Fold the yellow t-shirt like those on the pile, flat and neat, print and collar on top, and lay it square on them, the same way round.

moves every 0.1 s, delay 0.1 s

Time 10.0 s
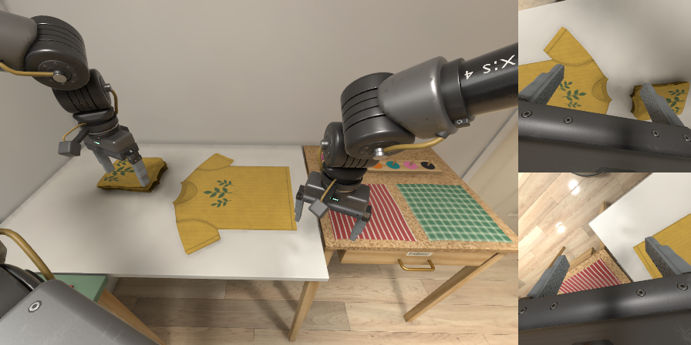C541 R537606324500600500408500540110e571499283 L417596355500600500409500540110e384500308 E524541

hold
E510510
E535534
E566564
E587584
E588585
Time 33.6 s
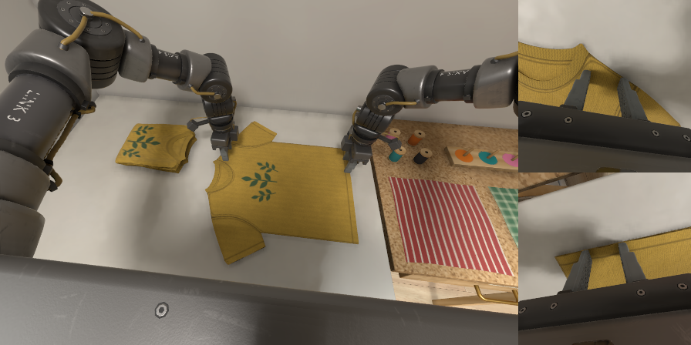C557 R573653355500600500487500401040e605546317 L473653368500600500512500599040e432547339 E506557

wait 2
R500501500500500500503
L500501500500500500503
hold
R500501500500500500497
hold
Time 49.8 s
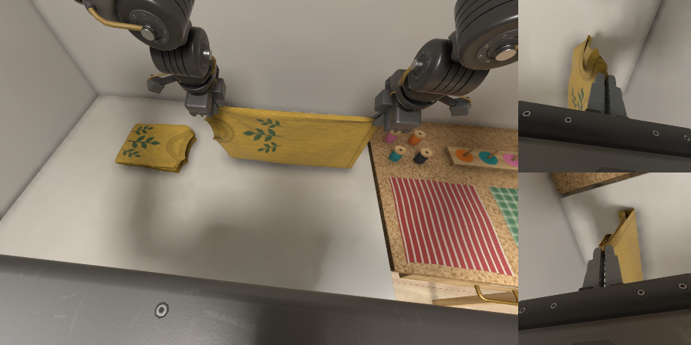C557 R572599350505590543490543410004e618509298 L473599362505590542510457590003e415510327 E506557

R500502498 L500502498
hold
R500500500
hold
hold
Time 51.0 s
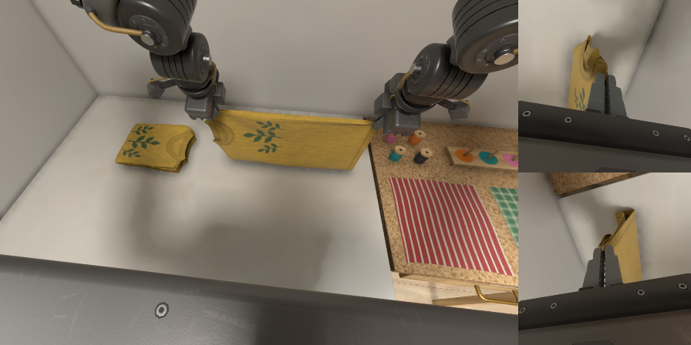C557 R572601349505591542490542410004e618509298 L472600361505590542510457590003e415510327 E506557

R498512488499500501500 L499512488e503502502
R498516483 L498516483499500500500
R498520480499500500500 L497520479499500500500
R498524477498500500500 L497523477498500501500
R497525476 L497525476
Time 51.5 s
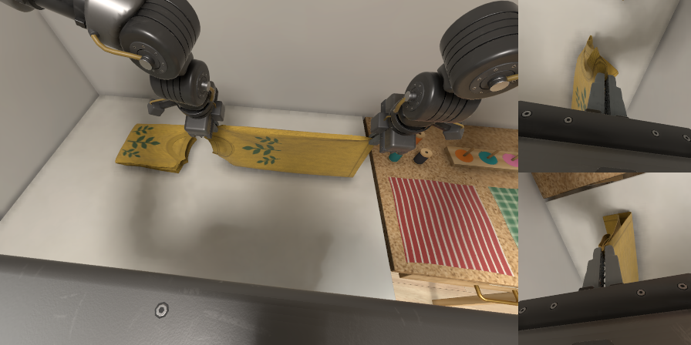C557 R571608342504591541490541409004e619513300 L471608353505591541510459591003e416513329 E506557

R497525475498500500500 L497525476498500500500
R497525475e494511510 L497525475498500500500
R497525476498500500500 L497525475498500500500
R497525476 L497525475498500500500
R497525476498500500500 L497526476
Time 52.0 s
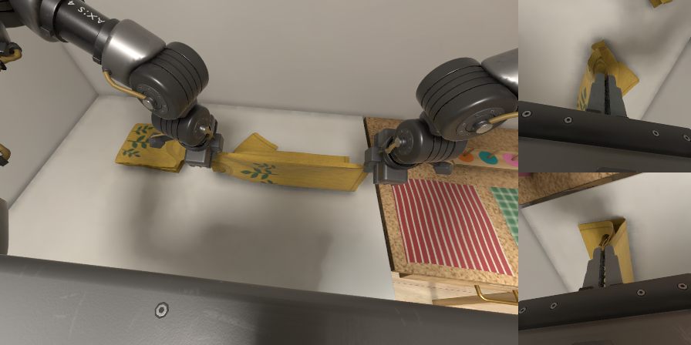C557 R570621329504592538490538408004e617520305 L470621341504592538511462592003e421520333 E506557

R498526475498500500500 L497526476498500501500e517518508
R498526476498500500500 L497525476498500501500e519518507
R497526475498500500500 L497525475498500500500e518522507
R497525476498500500500 L497525476498500500500e519524506
R497524477498500500500 L497524478498500500500
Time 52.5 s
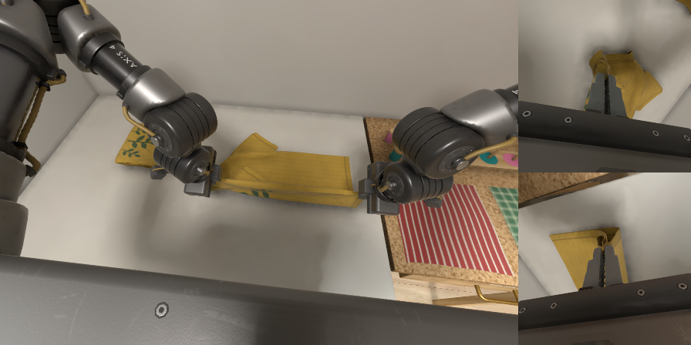C557 R568634317504594535489535407004e611531312 L469634328504594535511465593003e429531337 E506557

R497523479498500501500 L497523479498500501500
R498520481498500501500 L498520480498500500500
R499518483498500500500 L498518482498500500500
R499516485498500500500 L498516485498500500500
R498513487498500500500 L498513488498500501500
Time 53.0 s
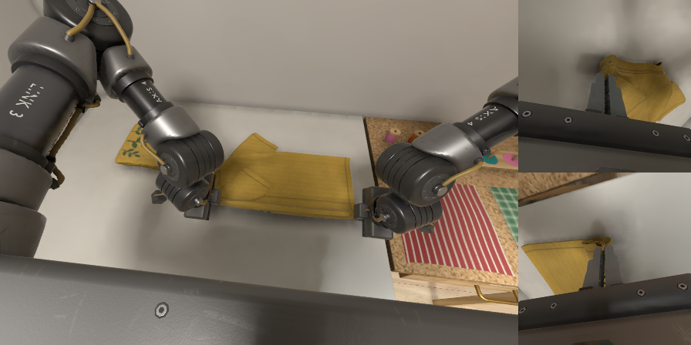C557 R567645307503595532489532406004e606543317 L467645318504595532511468594003e437543339 E506557

R498511489498500500500 L499511490
R499509491 L499509491499500500500
R500507493499500500500 L499507493499500500500
R500504496 L499505495
R499503498 L499503497
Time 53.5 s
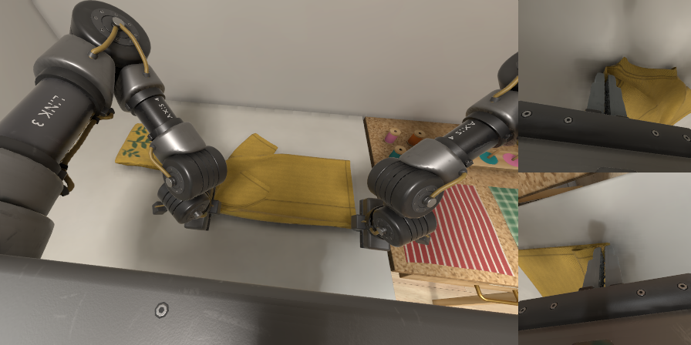C557 R567650302503595530489530405004e603549318 L467650314503595529511470595003e441549339 E506557

hold
R500501499
hold
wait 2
R500499499500500500504e496496502 L500500499500500500505
R500499498500500500509e492493503 L500499498500500500509
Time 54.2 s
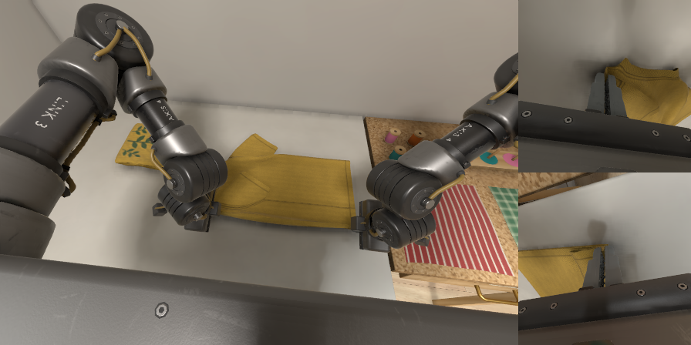C557 R567650302503596529489530405004e603550318 L467650313503596529511470595003e442550339 E506557

R499499497e483486505 L500499497
R499499497500500500507e478480506 L500499497500500500507
R499499497e480483505 L499500497
R500500498499500500506e488489504 L499500497500500500507
Re497496501 L500499497
